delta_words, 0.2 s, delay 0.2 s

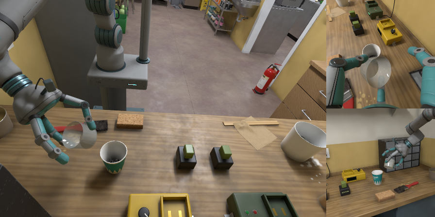R -190 446 315, 70 65 -28, -60 35 -72, 110, tips 0 -49 178, 81 47 179, -43 28 181. Camera 609, 9 68 72, 99 -13 0

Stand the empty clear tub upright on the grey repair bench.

R left 14 down 61 tipnear 18 ccw 5 tipleft 18 close 15t500504499i500500500m504495499
